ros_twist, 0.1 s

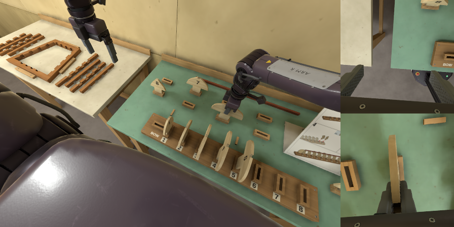R 574 -38 89, 0 -1 -100, -100 -1 0, 9. L 407 485 331, 0 0 -100, 0 -100 0, 110. Base. Head 28 57. Camera 118 36 646, 47 25 -85, 47 -88 0

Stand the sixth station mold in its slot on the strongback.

right_twist: {linear: {x: 0.003, y: -0.006, z: 0.108}, angular: {x: 0.00, y: 0.00, z: 0.00}}
right_gripper: {position: 0.000}
left_twist: {linear: {x: 0.000, y: 0.000, z: 0.000}, angular: {x: 0.00, y: 0.00, z: 0.00}}
left_gripper: {position: 0.110}
cmd_vel: {linear: {x: 0.000, y: 0.000}, angular: {z: 0.00}}
head: {pan: 0.00, tilt: 0.00}
